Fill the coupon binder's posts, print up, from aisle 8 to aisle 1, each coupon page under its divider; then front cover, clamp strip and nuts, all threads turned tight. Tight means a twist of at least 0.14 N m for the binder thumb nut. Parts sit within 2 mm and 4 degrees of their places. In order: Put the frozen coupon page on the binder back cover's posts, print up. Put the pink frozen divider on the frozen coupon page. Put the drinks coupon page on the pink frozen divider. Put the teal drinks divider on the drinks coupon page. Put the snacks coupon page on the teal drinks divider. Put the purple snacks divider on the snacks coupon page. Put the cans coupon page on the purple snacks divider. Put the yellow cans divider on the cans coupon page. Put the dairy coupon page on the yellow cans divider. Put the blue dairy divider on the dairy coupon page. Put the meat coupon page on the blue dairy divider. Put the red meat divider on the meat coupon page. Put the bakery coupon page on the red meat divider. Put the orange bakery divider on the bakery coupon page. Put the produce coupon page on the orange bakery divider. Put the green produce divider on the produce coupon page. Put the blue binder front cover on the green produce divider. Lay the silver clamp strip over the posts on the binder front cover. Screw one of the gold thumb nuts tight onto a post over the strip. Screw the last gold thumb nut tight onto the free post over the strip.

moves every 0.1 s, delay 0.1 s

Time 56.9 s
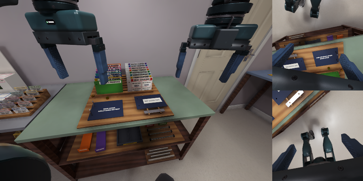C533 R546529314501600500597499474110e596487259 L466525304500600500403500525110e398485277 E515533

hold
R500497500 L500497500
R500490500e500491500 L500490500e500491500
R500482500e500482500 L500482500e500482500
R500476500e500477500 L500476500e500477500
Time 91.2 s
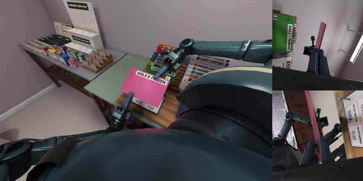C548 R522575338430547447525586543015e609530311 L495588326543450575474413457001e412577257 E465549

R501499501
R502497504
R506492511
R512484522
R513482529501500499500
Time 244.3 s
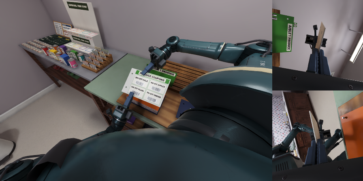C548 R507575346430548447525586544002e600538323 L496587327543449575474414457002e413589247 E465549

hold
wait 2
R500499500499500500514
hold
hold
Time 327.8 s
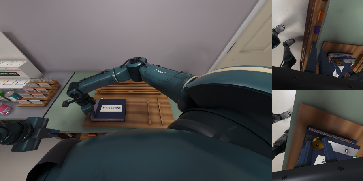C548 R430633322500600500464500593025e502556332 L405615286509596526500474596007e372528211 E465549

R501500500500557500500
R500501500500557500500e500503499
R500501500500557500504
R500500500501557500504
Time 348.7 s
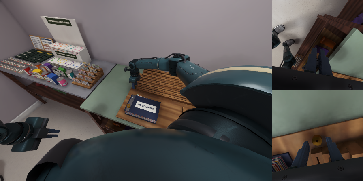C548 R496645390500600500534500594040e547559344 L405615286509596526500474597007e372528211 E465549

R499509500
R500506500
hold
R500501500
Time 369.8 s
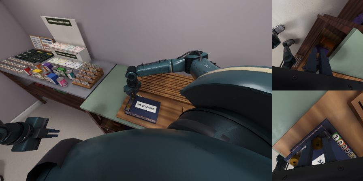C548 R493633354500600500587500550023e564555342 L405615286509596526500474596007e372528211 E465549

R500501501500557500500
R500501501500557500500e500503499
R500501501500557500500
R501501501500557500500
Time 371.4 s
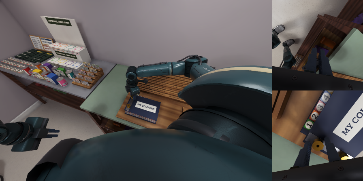C548 R493633354500600500562500421033e565558341 L405615286509596526500474597007e372528211 E465549

R499499500500443500500
R500500500500444500500
R500500500500443500500e499494502
R500500500500443500500
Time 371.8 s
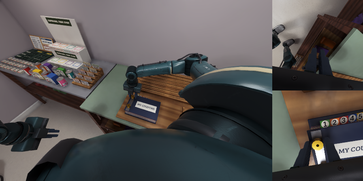C548 R493633354500600500600500492033e565556341 L405615286509596526500474596007e372528211 E465549

R500499500500443500500
R500500499500443500500e498494502
R500500500500443500500
R500500500500444500500
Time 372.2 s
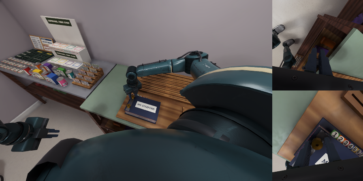C548 R493633354500600500573500569033e564554342 L405615286509596526500474596007e372528211 E465549

R500500500500444500500
R500500500500443500500e498495502
R500500500500443500500
R500500500500443500500
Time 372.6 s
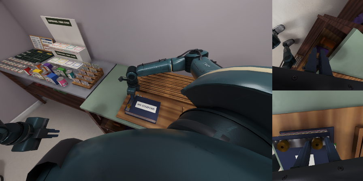C548 R493633354499600500499500600033e564552343 L405615286509596526500474597007e372528211 E465549

R500500500500443499500
R500500500500443499500e498494502
R500500500500443500500
R500499500500443500500
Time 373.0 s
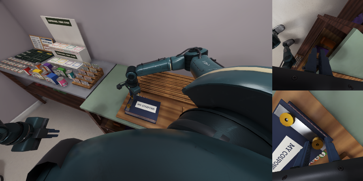C548 R493633354500600500425500567033e563551343 L405615286509596526500474596007e372528211 E465549

R500500500500444500500e497494502
R500500500500443500500
R500500500500443500500
R500500500499443500500
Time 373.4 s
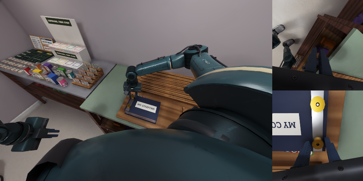C548 R493633354500600500400500490033e562549344 L405615286509596526500474596007e372528211 E465549

R500500500499444500500
R500500500500443500500e499496501
R500500499500443501500
R500499500500447500500
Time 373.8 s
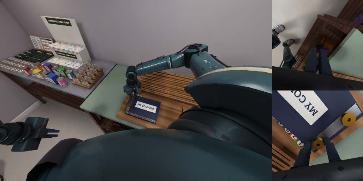C548 R493633354500600500439500421033e562547344 L405615286509596526500474596007e372528211 E465549

R500500500500466500500
R500500500500487500500
hold
R500500500
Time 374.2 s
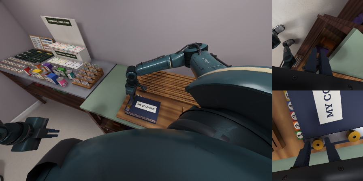C548 R493633354500600500466500406033e562547344 L405615286509596526500474596007e372528211 E465549

R500500500500500500486
R500500500500501500500
R500500500500506500500e498497501
R500500500500525500500
R499500500500545500500
R500500500500555500500
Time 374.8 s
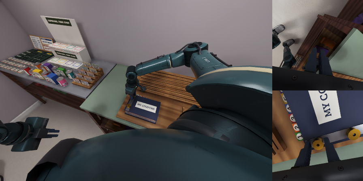C548 R493633354500600500445500417024e562547344 L405615286509596526500474596007e372528211 E465549

R500500501500556500500
R500500501500556500500e502502499
R500500501500557500494
R500500501500557500500
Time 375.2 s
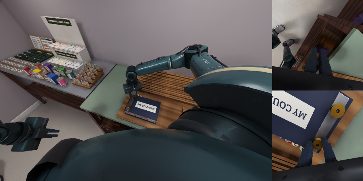C548 R493633354500600500400500493024e563549344 L405615286509596526500474596007e372528211 E465549

R501500501501557499500
R501500501500557499500e499502500
R501500501500557500500
R501500501500557500500
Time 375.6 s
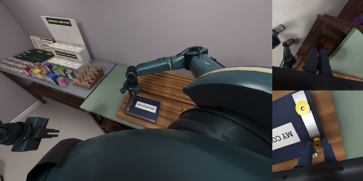C548 R493633354500600500421500561024e563550343 L405615286509596526500474596007e372528211 E465549

R501500501500557499500
R501500501500557499500
R501500501500557499500e501502499
R501500501500557500500
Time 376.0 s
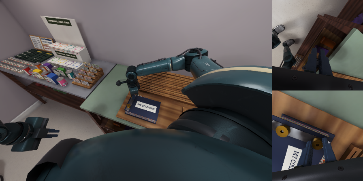C548 R493633354500600500502500600023e564552343 L405615286509596526500474596007e372528211 E465549

R501500501500557499500
R501500501500557499500
R501500500500557500500e501503499
R501500500501557500500
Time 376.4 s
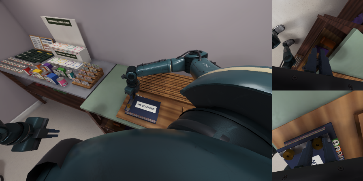C548 R493633354500600500575500566023e564554342 L405615286509596526500474596007e372528211 E465549

R501500500500557500500
R501501500500557500500
R501501500500557499500e500503499
R501501500500557500500
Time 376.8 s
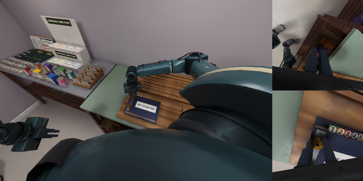C548 R493633354500600500600500500023e565556341 L405615286509596526500474596007e372528211 E465549

R500501500500557500500
R500501500500557500500
R500500500500556500500
R500500500500556500500e500503499
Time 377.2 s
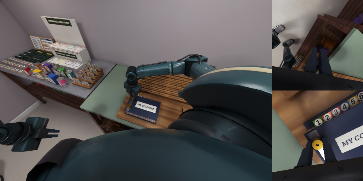C548 R493633354500600500559500420023e565559340 L405615286509596526500474596007e372528211 E465549

R500500501500553500500
R500500501500534500500
hold
R500500501500502500500
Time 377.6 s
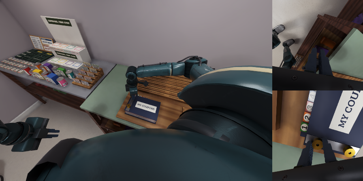C548 R493633354500600500513500401023e565560340 L405615286509596526500474596007e372528211 E465549

hold
R500500501500496500510
R500500501500477500500
R500500500500456500500
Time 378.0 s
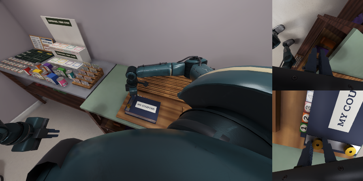C548 R493633354500600500518500402029e565560340 L405615286509596526500474596007e372528211 E465549

R500500500500445500500e498493503
R500500500500443500500
R500500500500443500500
R500500499500442500500
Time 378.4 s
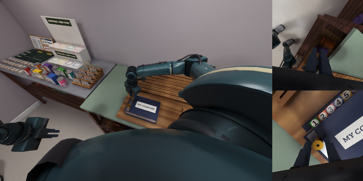C548 R493633354500600500588500452033e565557341 L405615286509596526500474596007e372528211 E465549

R500500500500443500500e498493503
R500500500500443500500
R499499500500443500500
R500500499499443500500
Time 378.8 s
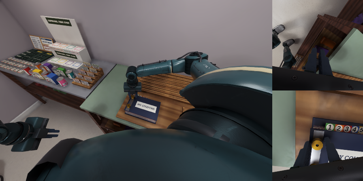C548 R493633354500600501597500522033e565555342 L405615286509596526500474596007e372528211 E465549

R500500500500443500500
R500500501500444500500e498494502
R500500500500443500500
R500500500500443500500
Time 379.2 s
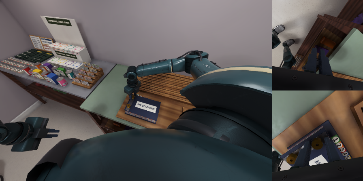C548 R493633354500600500550500587033e564553342 L405615286509596526500474596007e372528211 E465549

R500500499500443500500
R500500500500443500500e498494502
R500500500500443500500
R500500500500443500500
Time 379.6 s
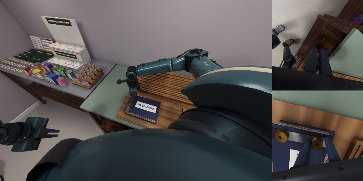C548 R493633354500600500469500595033e563551343 L405615286509596526500474596007e372528211 E465549

R500500500500443500500
R500500500500443500500e498494502
R500500500500443500500
R500499500500444500500
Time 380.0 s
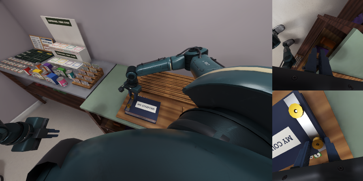C548 R493633354500600500409500541033e563549344 L405615286509596526500474597007e372528211 E465549

R500500500500443500500
R500500500500443500500e499496501
R500500500500443500500
R499499500500443500500
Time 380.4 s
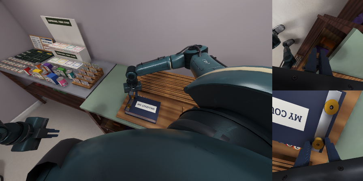C548 R493633354501600500408501461033e562548344 L405615286509596526500474596007e372528211 E465549

R500500500500444500500e499495501
R500500500500447500500
R500500500500466500500
hold
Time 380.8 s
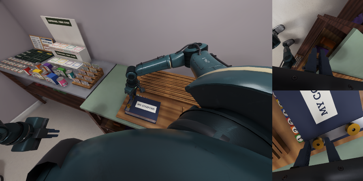C548 R493633354501600501462501408033e562547344 L405615286509596526500474596007e372528211 E465549

hold
hold
R500500500499501500479
R500500500499505500500
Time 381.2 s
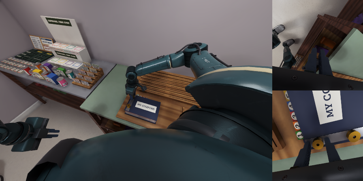C548 R493633354501600500465500406029e562547344 L405615286509596526500474596007e372528211 E465549

R500500500500523500500
R500500501501542500500e501500500
R500500501501552500500
R500500501500553500500
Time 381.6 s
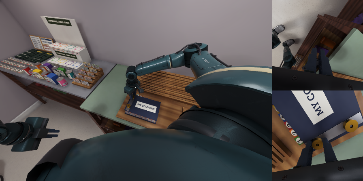C548 R493633354500600500424500435025e562547344 L405615286509596526500474596007e372528211 E465549

R500500501500554500500
R500500501500553500500
R500500501500553500500e502502499
R500500501500553499500
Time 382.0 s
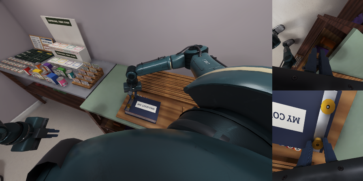C548 R493633354500600500400500506025e563549344 L405615286509596526500474596007e372528211 E465549

R501499501500554499500
R501499501501554499500
R501499501501553499500e502502499
R501499501500553500500
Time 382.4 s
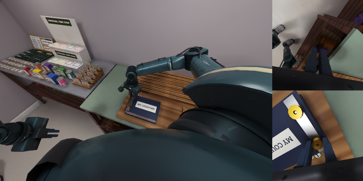C548 R493633354500600500434500575025e563551343 L405615286509596526500474596007e372528211 E465549

R501499501500553500500
R501499501500554499500e499501500
R501499501500554499500
R500499500500553500500
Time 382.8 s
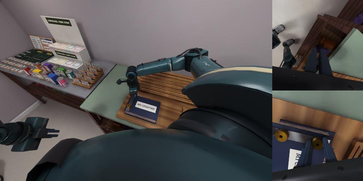C548 R493633354500600500506500600024e564552343 L405615286509596526500474596007e372528211 E465549

R500499501501553500500
R500499501501552500500
R500499501500542500500
R500499501500532500500e500500500
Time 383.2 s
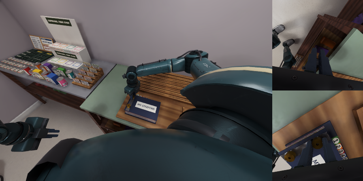C548 R493633354500600500569500572023e564554342 L405615286509596526500474596007e372528211 E465549

R500499501501526500500
R500499501501525500500
R500499501501525500500
R500499501500525500500
